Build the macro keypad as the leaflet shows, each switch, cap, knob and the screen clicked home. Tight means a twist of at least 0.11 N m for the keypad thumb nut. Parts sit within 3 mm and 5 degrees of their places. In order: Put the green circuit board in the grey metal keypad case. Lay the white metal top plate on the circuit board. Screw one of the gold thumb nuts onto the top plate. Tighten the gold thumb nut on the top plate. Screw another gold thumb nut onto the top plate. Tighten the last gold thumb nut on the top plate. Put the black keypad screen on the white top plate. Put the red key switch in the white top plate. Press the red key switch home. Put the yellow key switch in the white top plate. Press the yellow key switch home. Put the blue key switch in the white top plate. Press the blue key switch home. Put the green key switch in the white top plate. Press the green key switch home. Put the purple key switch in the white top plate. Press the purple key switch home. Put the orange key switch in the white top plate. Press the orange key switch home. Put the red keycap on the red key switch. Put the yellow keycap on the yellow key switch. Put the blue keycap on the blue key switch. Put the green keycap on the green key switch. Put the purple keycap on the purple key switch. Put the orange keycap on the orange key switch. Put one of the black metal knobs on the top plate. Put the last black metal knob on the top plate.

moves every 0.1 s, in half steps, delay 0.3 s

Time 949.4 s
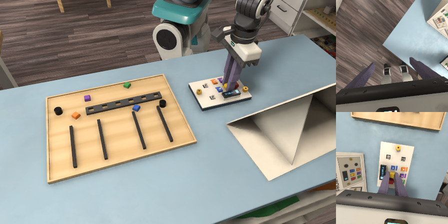C549 R549628391500600500469500595017e585513437 L628579477500600500458500409128e638519551

R500514500
R500518500
R500520500
R500522500
R500518500
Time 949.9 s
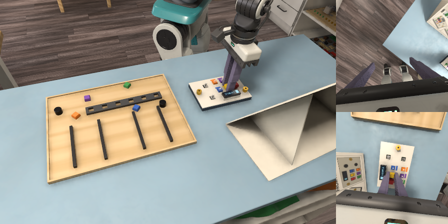C549 R549628391500600499470501595017e585513437 L628579477500600500458500409128e638519551

R500506500
R500494500
R500492500
hold
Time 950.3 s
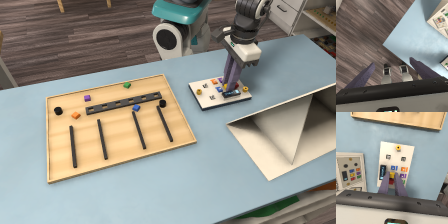C549 R549628391500600499470501595017e585513437 L628580477500600500458500409128e638519551

hold
R500494500
hold
hold
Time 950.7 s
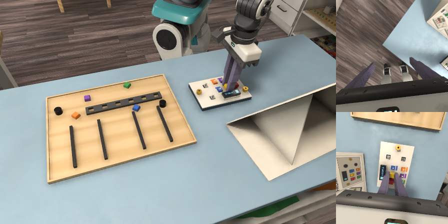C549 R549628391500600500469500595017e585513437 L628579477500600500458500409128e638519551

hold
R500494500500500500510
R500494500500500500506
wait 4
R498492500
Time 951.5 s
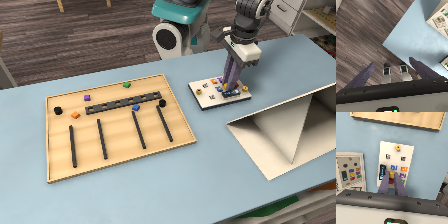C549 R549628391500600500470500595023e585513437 L628579477500600500458500409128e638519551

R496472499
R483456496500494500505
R459454489500486500500
R434468482502478500500e473476453
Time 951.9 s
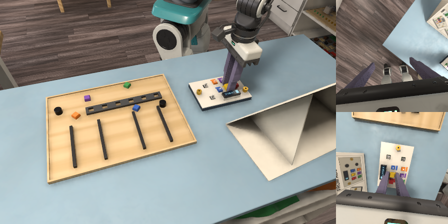C549 R549627391500600500469500595023e585512438 L628580477500600500458500409128e638519551

R417484476502472500500
R407496472500468500500
R406500472500468500500
R406500472500468500500
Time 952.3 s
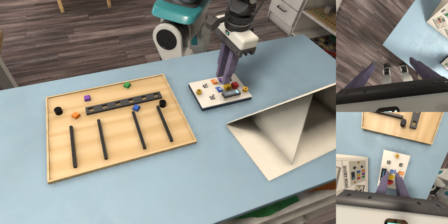C549 R541618389500600500460500592023e582506434 L628579477500600500458500409128e638519551

R406502472498468502500
R405504470498468502500
R405506470498470500500
R405508470500470500500
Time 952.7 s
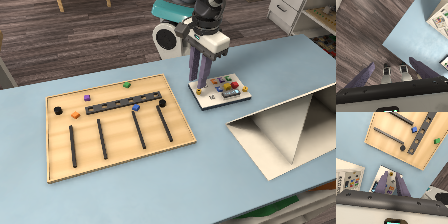C549 R520617382501600501439500580028e571507416 L628579477500600500458500409128e638519551

R406508472500468500500
R406508472498468500500
R409510471498470500500
R427514477498476502500
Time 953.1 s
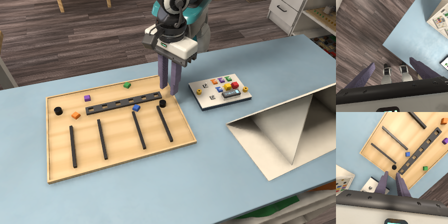C549 R499619376501600500422500563028e557512401 L628579477500600500458500409128e638519551

R456522487498486502500
R482520494498494500500
R493510497
hold
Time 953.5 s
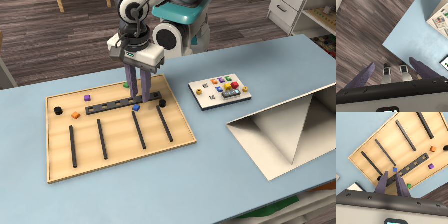C549 R480621370500600500410500544028e542516392 L628579477500600500458500409128e638519551

hold
hold
hold
R502500500
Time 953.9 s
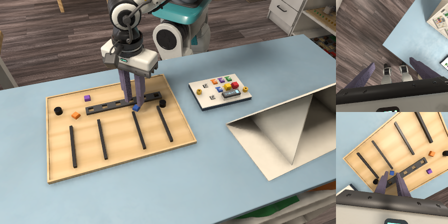C549 R477624370500600500409500542028e539518390 L628579477500600500458500409128e638519551

hold
R502500500
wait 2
R500484500500498500503
R500470500500490500500
R500478502500470500500
R500494502500450500500
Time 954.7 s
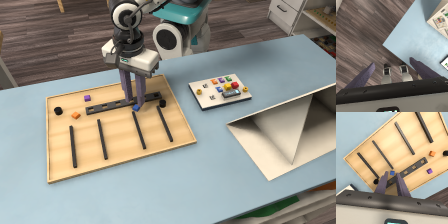C549 R478624370500600500409500542028e539518390 L628579477500600500458500409128e638519551

R500500502500442500500
R501500504500440502500
R499500504500442502500
R501504504500450500500
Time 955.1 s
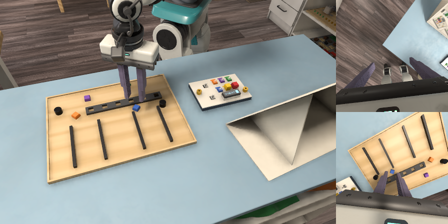C549 R478620370500600500402500521031e540516391 L628579477500600500458500409128e638519551

R500516502502470500500
R500526500
R500520500
hold
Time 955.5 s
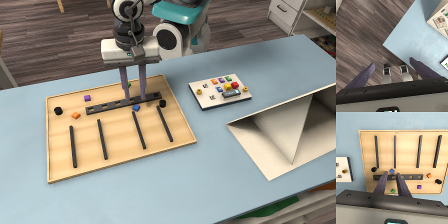C549 R478620371500600500402500479031e540514392 L628579477500600500458500409128e638519551

hold
hold
hold
R500518500498500498500
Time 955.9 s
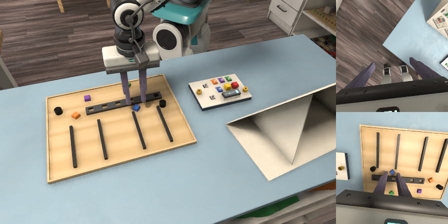C549 R478624371500600500403500475031e538516391 L628579477500600500458500409128e638519551

R498536500
R498538498
R500532500
R500520500
R500508500
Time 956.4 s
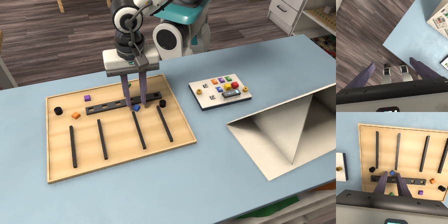C549 R478628371500600499403500475031e537517390 L628579477500600500458500409128e638519551

hold
hold
R500500500500500500497
hold
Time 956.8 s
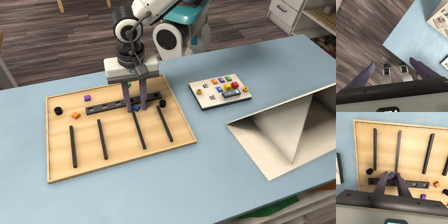C549 R478632371500600499403500475031e535519389 L628579477500600500458500409128e638519551

hold
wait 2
R500500500500500500497
hold
R500500500500500500497
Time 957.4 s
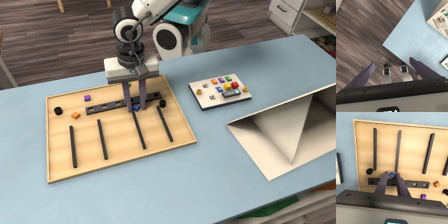C549 R478632371500600499403500475028e535519389 L628579477500600500458500409128e638519551

hold
R500500500500500500497
hold
R500500500500500500497
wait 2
R500484500
R504472499
R520476496
R533490493
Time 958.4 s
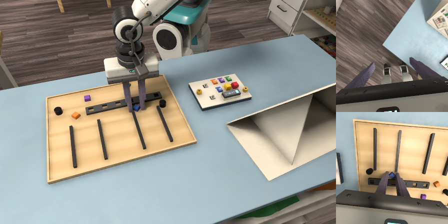C549 R478632371500600499403500475025e535519389 L628579477500600500458500409128e638519551

R527506494
R514516497
R503520497
R500520500
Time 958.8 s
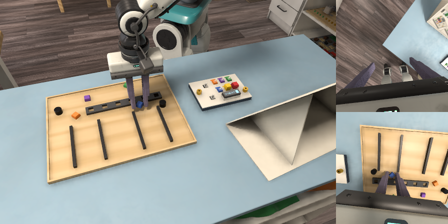C549 R482628370500600499403500475025e539517391 L628579477500600500458500409128e638519551

R500512500
R500504500500500500508
R500500500
hold
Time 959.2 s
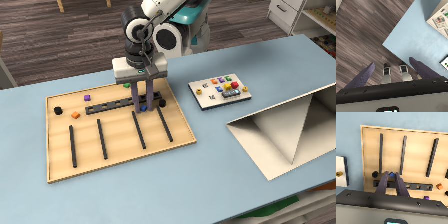C549 R483632369500600500403500475025e539518390 L628579477500600500458500409128e638519551

hold
R500496500
R500482500
R500468500
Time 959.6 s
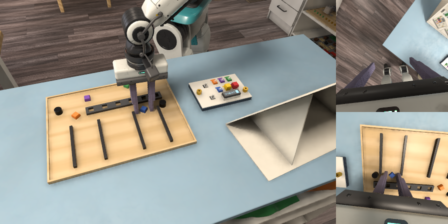C549 R484632369500600500403500475033e539519390 L628579477500600500458500409128e638519551

R500464500
R500468500500500500497
R500482500
hold
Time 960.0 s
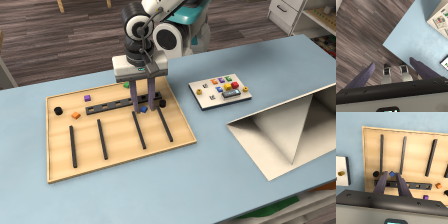C549 R483629369500600499403500475033e540517391 L628579477500600500458500409128e638519551

hold
hold
hold
R500480500
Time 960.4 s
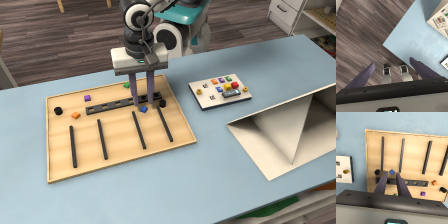C549 R483624369500600499403500475030e542515392 L628579477500600500458500409128e638519551

R500464500500504500500
R500472502500522500500
R500488502500542500500
R500500500502556500500
R500508500502562500500
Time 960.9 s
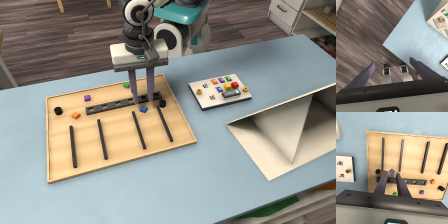C549 R484620369500600499403500476030e543513393 L628579477500600500458500409128e638519551

R500510500500560500500
R500510500500554500500
R500518500500536500500
R500524498500516500500
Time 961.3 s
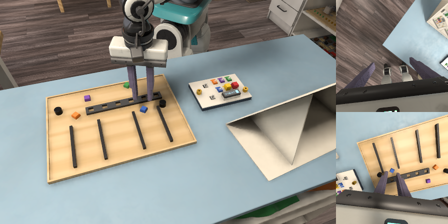C549 R484619370500600500401500515030e544514393 L628579477500600500458500409128e638519551

R500516500
hold
R500500500500500500500
hold
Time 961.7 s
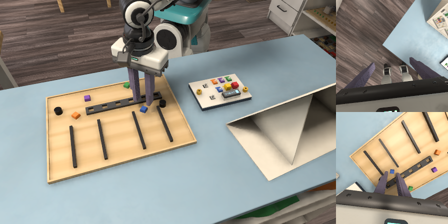C549 R484623369500600500409500542030e543516392 L628579477500600500458500409128e638519551

R500500500
R500502500
R500518500
R500534500
R500536498500498502500
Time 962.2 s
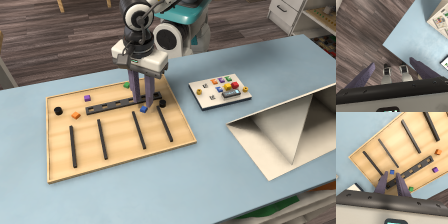C549 R484624369500600500409500542030e543517392 L628579477500600500458500409128e638519551

R500530498
R500518502
R500508500
hold
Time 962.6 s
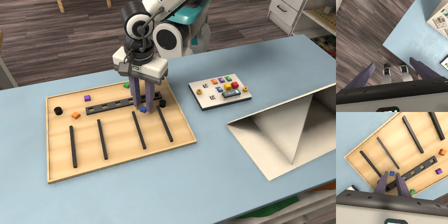C549 R484630369500600500409500541030e542519391 L628579477500600500458500409128e638519551

hold
R500500500500500500470
hold
hold
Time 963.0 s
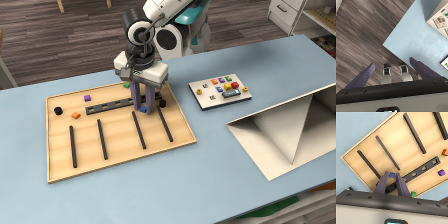C549 R484632369499600500409499541030e541521391 L628579477500600500458500409128e638519551

hold
hold
hold
R502478502
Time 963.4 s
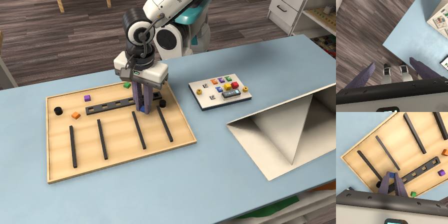C549 R484632369499600500409499541018e541521391 L628579477500600500458500409128e638519551

R507454503498502500500
R526446508500510500500
R547452516500518500500
R566466522500526500500
R580480527502534498500
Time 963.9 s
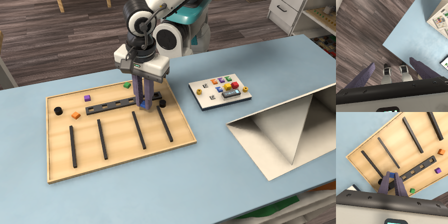C549 R485626370499600499410500543018e543518392 L628579477500600500458500409128e638519551

R587488530502536498500
R589490529502536500500
R589490529502534500500
R589492531502534500500
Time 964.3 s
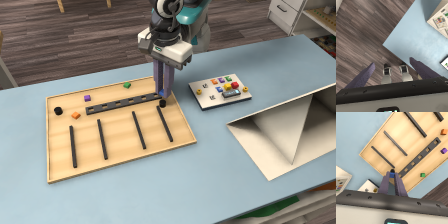C549 R500619375500600499421500561018e556511400 L628579477500600500458500409128e638519551

R589496531500536500500
R589498529500536498500
R589498529502536498500
R582502529502534500500
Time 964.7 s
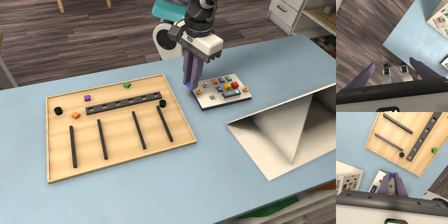C549 R520617381499600500440500580018e570508415 L628579477500600500458500409128e638519551

R564514522500528500500
R547528516500520498500
R526538508
R509538502
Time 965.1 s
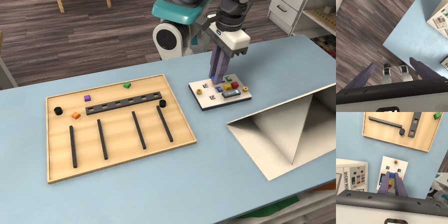C549 R538617388499600500463500593018e580507431 L628579477500600500458500409128e638519551

R500524500500500500500
hold
hold
hold
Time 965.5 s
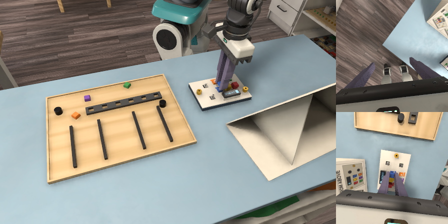C549 R543625389500600500469500595018e583511434 L628579477500600500458500409128e638519551

R502504498
R502508498
R500510500e496502493
R498510500
R500508500
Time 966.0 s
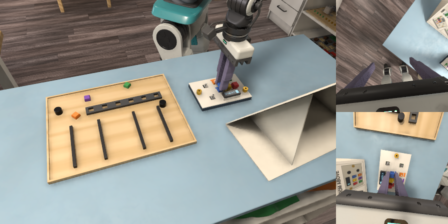C549 R543626389500600500469500595018e583512433 L628579477500600500458500409128e638519551

R500508500
hold
hold
hold
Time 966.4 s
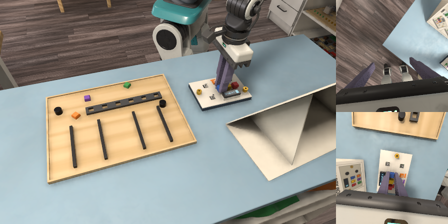C549 R543628389500600500469500595018e583513432 L628579477500600500458500409128e638519551

R500508500
R500514500
R500518500
R500522500
hold
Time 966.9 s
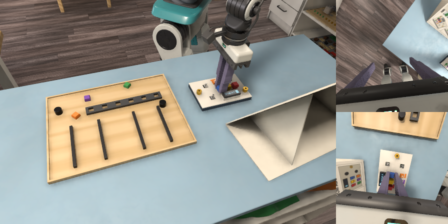C549 R543628389500600499469501595018e583513432 L628579477500600500458500409128e638519551

R500520500
R500508500
R500496500
R500492500
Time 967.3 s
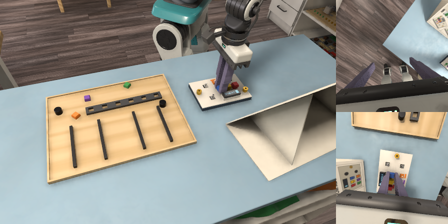C549 R543628389500600499469501595018e583513431 L628579477500600500458500409128e638519551

hold
hold
R500494500
hold
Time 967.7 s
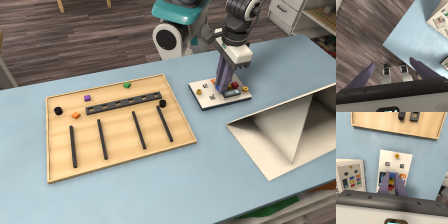C549 R543628389500600500469500595018e583513432 L628580476500600500458500409128e638520551

hold
hold
R500494500500500500510
R500494500500500500505
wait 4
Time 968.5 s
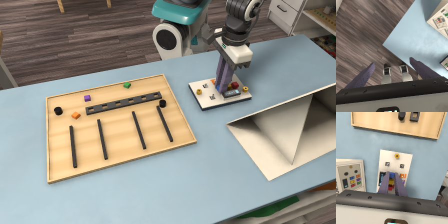C549 R543628389500600500469500595021e583513432 L628579477500600500458500409128e638519551

R500492502
R497472503
R480456502500496500506
R458454503500486500500
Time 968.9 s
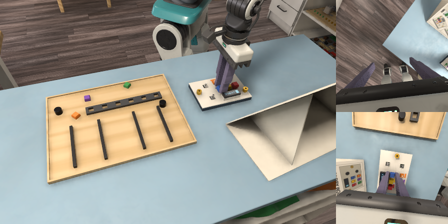C549 R543627389500600500469500595023e583513432 L628579477500600500458500409128e638519551

R431468505502478500500
R413486507502474500500e466490442
R403496507500470500500e460496431
R401500508498470500500e456504430
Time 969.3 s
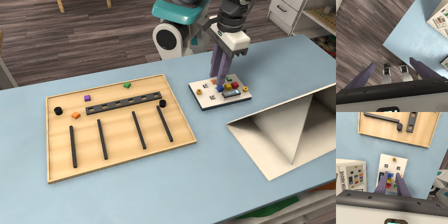C549 R537618390500600499462500593029e581507433 L628579477500600500458500409128e638519551

R401502508500470502500e452512431
R401502508500468502500
R401504508500468500500
R401506508500470500500
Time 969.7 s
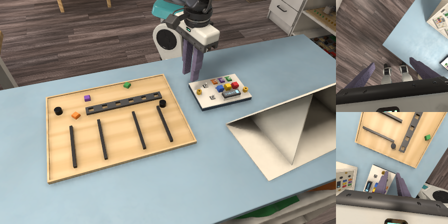C549 R515617391501600500443501582029e573506418 L628580477500600500458500409128e638519551

R401506508500470502500
R401508506498470502500
R403510507498470500500
R405510507500470500500
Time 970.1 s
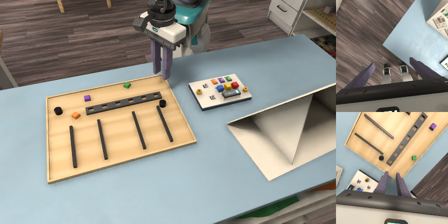C549 R494618393501600500425500567029e559511403 L628579477500600500458500409128e638519551

R423514505500476502500
R453520502498486502500
R482520502498494500500
R494510501
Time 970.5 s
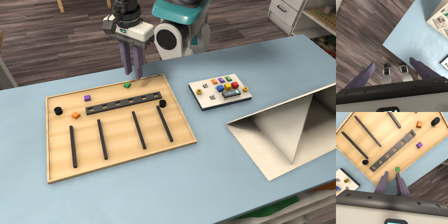C549 R473621395500600500413500549029e541517391 L628579477500600500458500409128e638519551

hold
hold
R502516500500502502500
R500532500
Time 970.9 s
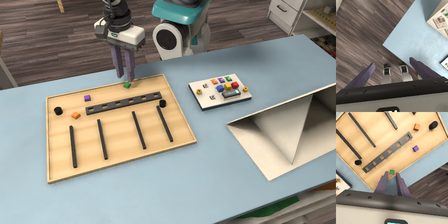C549 R468624395500600500410500544029e534520389 L628579477500600500458500409128e638519551

R500534500502502500500
R500528500502502500500
R500516500
R500508500
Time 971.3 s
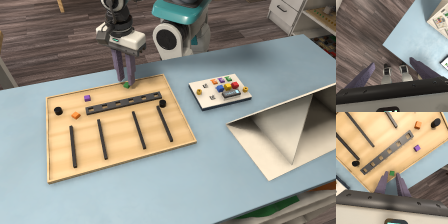C549 R468628395500600500411500545029e533521388 L628579477500600500458500409128e638519551

hold
hold
R500498500500500500472
hold
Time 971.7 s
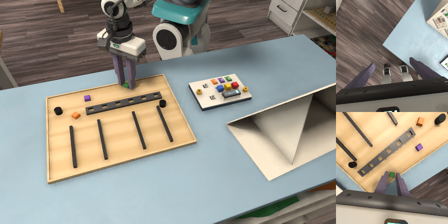C549 R469632395500600501411499546029e531522388 L628579477500600500458500409128e638519551

R500500500
hold
hold
hold
hold
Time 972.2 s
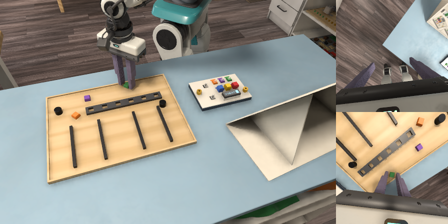C549 R468631395500600501411499546029e531522388 L628579477500600500458500409128e638519551

hold
R502478500
R508454500498502500500
R536450504500508500500
R544460504500512500500
